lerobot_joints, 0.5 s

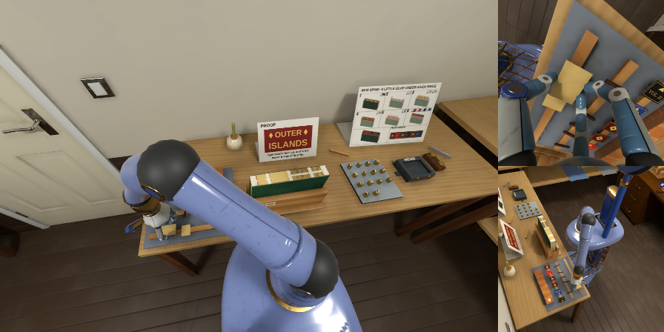R joints -57 48 -1 98 1 35 56, 328 407 844, -1 0 -100, 100 -1 -1, 34, tips 0 -48 147, 12 7 147, -12 7 146. Torso joints 581. Base. Head -10 54. Camera 12 139 1596, 58 -10 -81, -18 -98 0
{"j1.pos": -57.0, "j2.pos": 47.7, "j3.pos": -0.7, "j4.pos": 97.6, "j5.pos": 1.4, "j6.pos": 34.8, "j7.pos": 55.7, "grip.pos": 24, "thumb_x.pos": 0.0, "thumb_y.pos": -47.7, "thumb_z.pos": 146.9, "index_x.pos": 11.5, "index_y.pos": 7.2, "index_z.pos": 146.7, "middle_x.pos": -11.6, "middle_y.pos": 7.1, "middle_z.pos": 146.4, "t1.pos": 581.2, "forward.pos": 0.0, "left.pos": 0.0, "turn_left.pos": 0.0, "pan.pos": -10.1, "tilt.pos": 53.9}

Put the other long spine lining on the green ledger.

{"j1.pos": -53.1, "j2.pos": 38.5, "j3.pos": -0.8, "j4.pos": 106.6, "j5.pos": 0.9, "j6.pos": 35.5, "j7.pos": 52.1, "grip.pos": 14, "thumb_x.pos": 0.0, "thumb_y.pos": -44.0, "thumb_z.pos": 146.6, "index_x.pos": 10.8, "index_y.pos": 4.6, "index_z.pos": 146.0, "middle_x.pos": -10.8, "middle_y.pos": 4.5, "middle_z.pos": 145.5, "t1.pos": 581.2, "forward.pos": 0.2, "left.pos": 0.0, "turn_left.pos": 0.0, "pan.pos": -10.1, "tilt.pos": 53.9}
